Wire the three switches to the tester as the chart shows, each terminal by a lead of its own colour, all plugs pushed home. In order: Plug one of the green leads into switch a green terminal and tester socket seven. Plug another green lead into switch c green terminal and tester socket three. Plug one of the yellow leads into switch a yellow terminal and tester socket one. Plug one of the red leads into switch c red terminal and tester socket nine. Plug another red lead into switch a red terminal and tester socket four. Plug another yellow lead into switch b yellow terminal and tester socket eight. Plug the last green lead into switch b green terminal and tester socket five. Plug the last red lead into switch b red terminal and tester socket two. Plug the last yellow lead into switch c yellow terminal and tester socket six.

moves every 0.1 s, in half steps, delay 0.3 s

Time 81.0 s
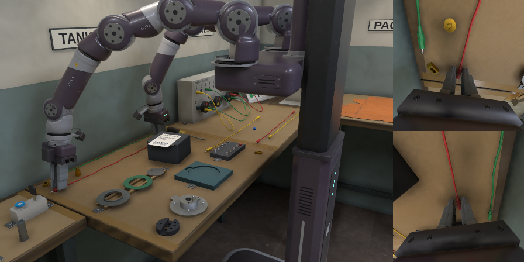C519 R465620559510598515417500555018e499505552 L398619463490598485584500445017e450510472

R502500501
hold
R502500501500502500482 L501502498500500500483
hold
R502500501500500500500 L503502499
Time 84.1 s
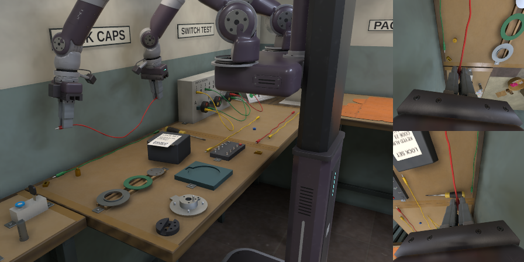C519 R464577561508598516409500542009e508469553 L404576476488598487574500433009e460469479

B488477500
B484469500
B480461500
B477454500
B475449500
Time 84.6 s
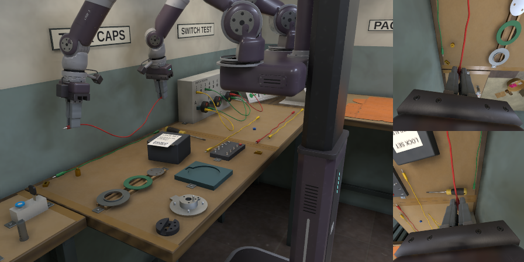C519 R472577566508598516409500542009e517468558 L413576481488599488574500433009e469468484

B473445499
B471443499
B470441500
B471442500
B472444500
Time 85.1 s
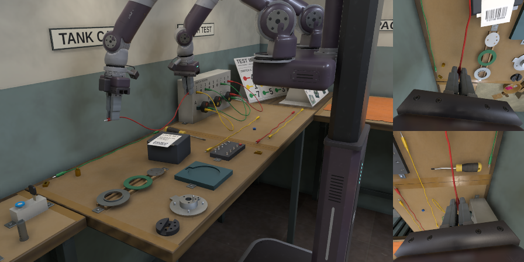C519 R501577583508598516409501542009e545468575 L441576498488598487574500433009e497469501

B473448500
B476453499
B479459499
B483466500
B487474500
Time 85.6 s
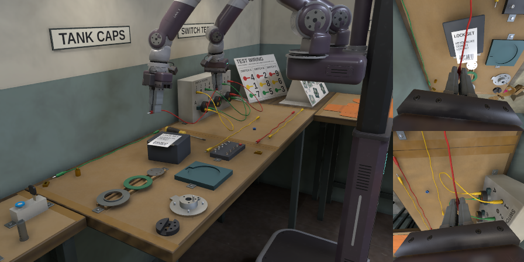C519 R530577600508598516409500542009e574469591 L470575515488598487574501433009e526469518

B492483500
B496493500
hold
hold
hold
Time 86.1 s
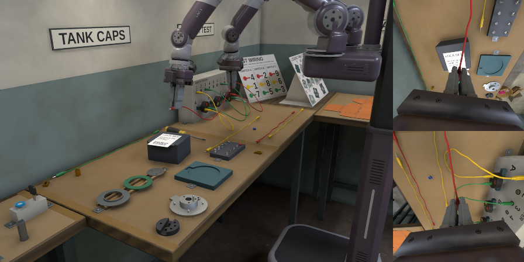C519 R543577608507599516409500542009e586469599 L483575522488598487574501433009e538469525

hold
hold
hold
hold
L501498498
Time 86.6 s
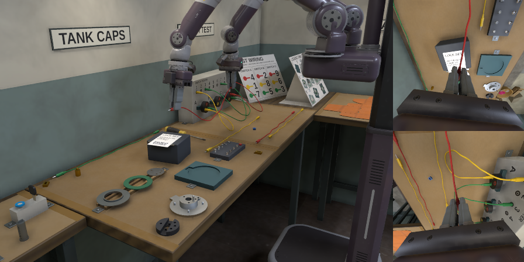C519 R542577607508598516409500542009e586468598 L482575522488598487574501433009e538469525

hold
hold
hold
R505498512500490500500 L514498527500510500500
R506498522500480500500 L527500553500520500500
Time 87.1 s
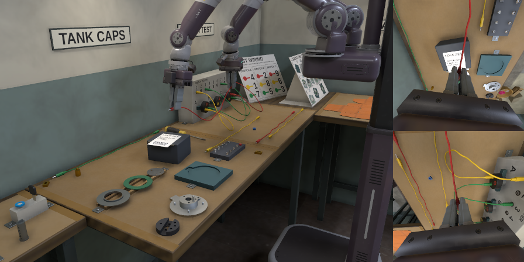C519 R542577607508598516409500542009e586469598 L482576521488598487574500433009e538469525

R507498532500474500500 L535500574500526500500
R509498536500468500500 L541500587500530500500
R508496537500466500500 L544500591500534500500
R506496536502466501500 L545502589501536498500
R506496536502466501500 L544502591501534498500
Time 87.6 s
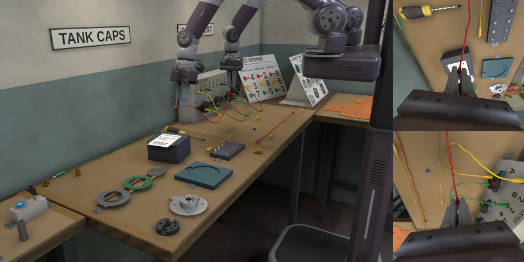C519 R543577613505598517403501523009e587467602 L489576537485598489560500420009e541466533

R506496536500466500500 L544502591503534499500
R507496539500464500500 L544500591503534499500
R508498537500464500500 L543500593500534500500
R508498537500466500500 L545502594500534500500
R506496536500466500500 L546502592501534498500
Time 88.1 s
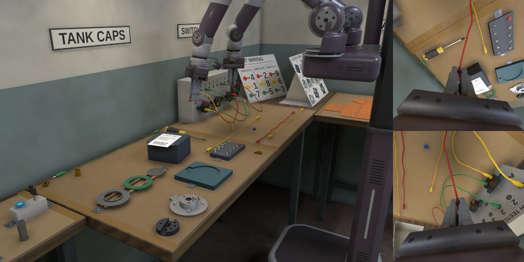C519 R544576624498598517401500489009e589464608 L500577562483598495530500405009e548464547

R507496535500466500500 L544502591501534498500
R507496535502466501500 L543502593503536499500
R506496536502466501500 L543502593503536499500
R506498536501466498500 L544502591502534501500
R507498535501466498500 L544502591500534500500
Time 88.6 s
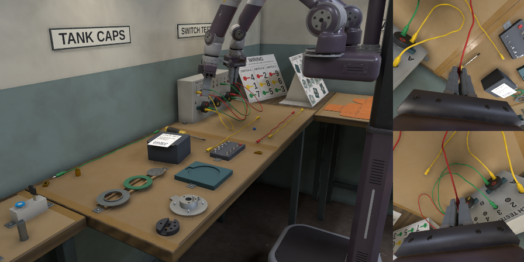C519 R545576634492598516410500457009e591463615 L512578587482598500497500400009e555465560

R506498534500466500500 L540506589501534498500
R503500530500466500500 L533518578503534499500
R497506524500466500500 L522536562503534499500
R492512518500466500500 L506560541502532501500
R487514511500470500500 L494578522502530501500
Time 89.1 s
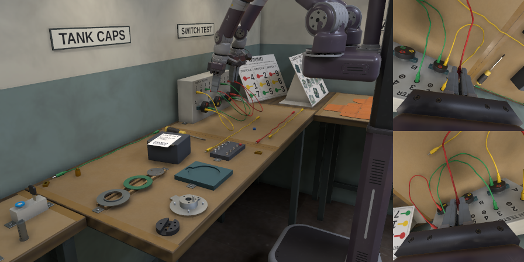C519 R546576644488599512429500430009e593463622 L524581611484598506465499406009e562471573

R491512504502482501500 L490574508503518499500
R496506500502492501500 L493556500502508501500
R501500498 L498528499
L501506498
hold
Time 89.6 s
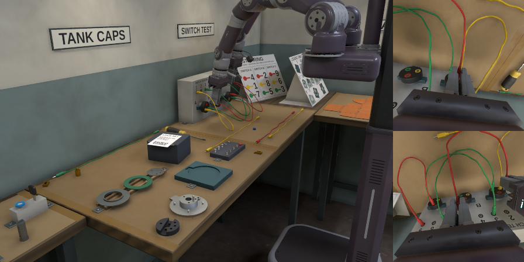C519 R543580647485598509446500416009e592466625 L523599618485598509446500416009e559487578

hold
hold
L501500498
R499498497 L501500498
R498498496 L498502496
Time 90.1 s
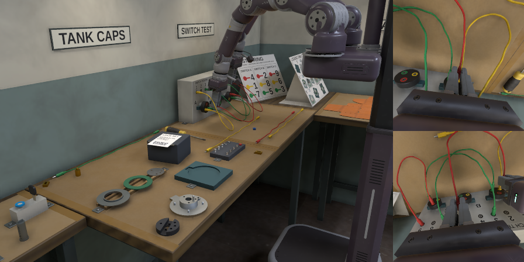C519 R544580647485598509446500416009e592467625 L523600618485598510446500416009e559488578

hold
hold
hold
L503492506498500499500
L505488515499500497500
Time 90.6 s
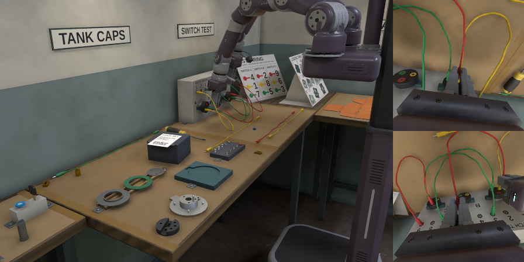C519 R543580647485598509446500416009e592467625 L522600618485598510446500416009e558489578

L502490513
L497496505
L494498503
L492498502
L490498506
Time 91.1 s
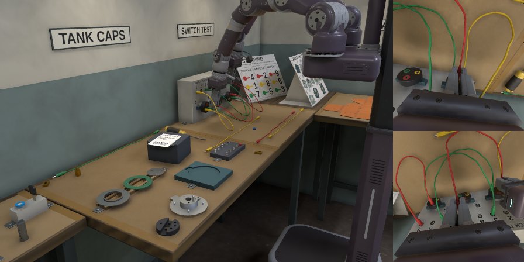C519 R543580647485598509446500416009e592467625 L522599620486599509446500416009e559489579

L489498507
L482498510
L473498514
L475498515
L478498513
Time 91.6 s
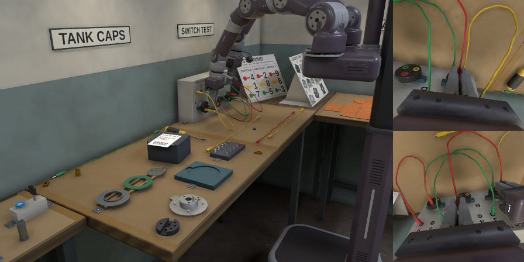C519 R543580647485598509446500416009e592467625 L519599622487599509446500416009e557492579

hold
hold
L492498505
L501498498
L504498498
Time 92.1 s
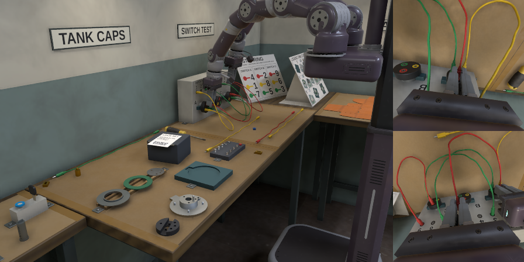C519 R544579646485598510446500416009e592467625 L518599623488599508446500416009e556495579

hold
hold
L502498497501500503510
L502498497499500502509
L504496498500500500500
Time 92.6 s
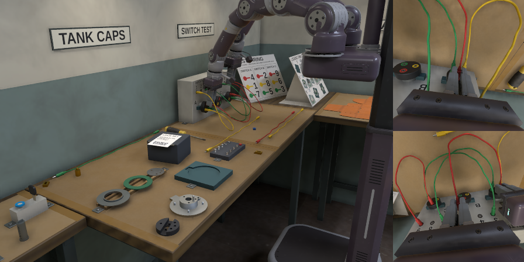C519 R543580647485598509446500416009e592467625 L518599623486599509446500416009e557493579

L506478497
L509454493
L513428489
L520412486500498500500
R488498488 L522416467500492500500
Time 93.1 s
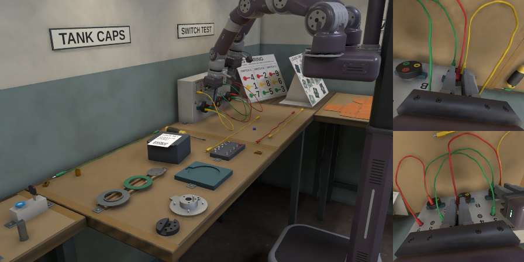C519 R543580647485598509446500416009e592467625 L519594622486599509446500416018e558488578

R468498476 L519428444498486499500
R450504466 L514452436498482499500
R438510463 L510476441498482499500
R446520477 L506492459498488499500
R464530495
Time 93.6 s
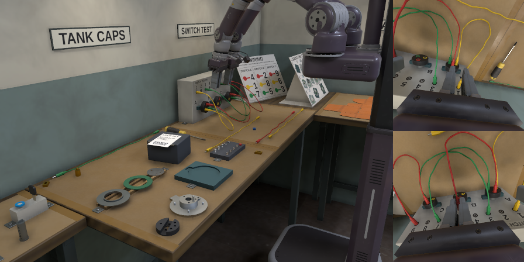C519 R537580642486599509446500416009e589470622 L524574612484598508454500411018e563466571

R484524504 L504498498498498499500
R498508503
hold
hold
hold
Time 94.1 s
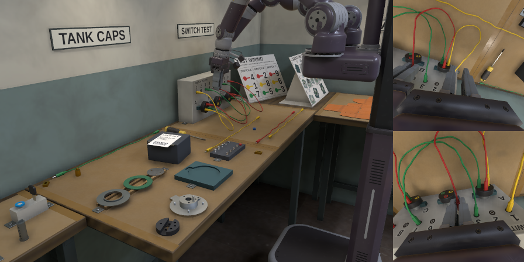C519 R527586640485599509446500416009e585479620 L524573607485599507459500409018e563464568

hold
R495496504498500499500
R491494507
R491496507498500499500
R491496507
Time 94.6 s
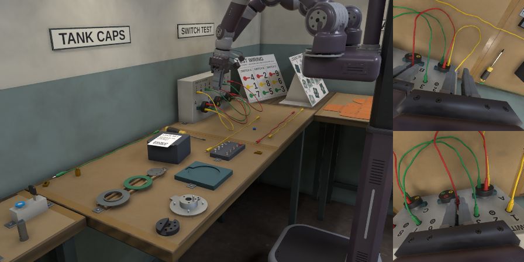C519 R527585640486599509446500416009e585480621 L524573607485599507459500409018e563464568

R491498507
R489498507
R481498512
R475498518
R476498516 L500500500
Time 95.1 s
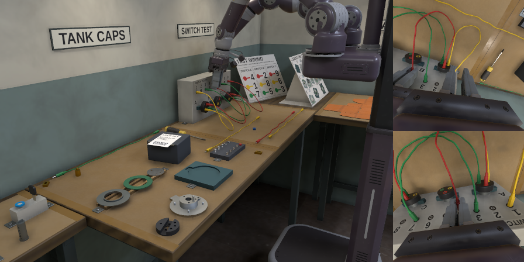C519 R524585642486599508446499416009e584483622 L524573607485599507459500409018e563464568

R480498514
R479498516
R481498512
R491498507
R499498502
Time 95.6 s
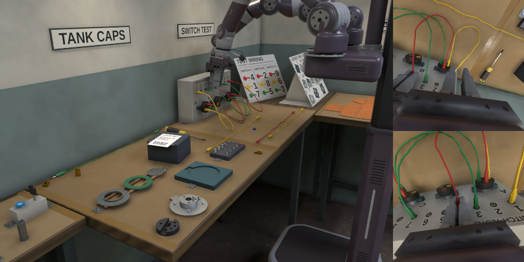C519 R522585644489599506446499416009e583489623 L525573606484599507459500409018e563464568

R502498501
hold
hold
R500498500502500501510
R500498500502500501509
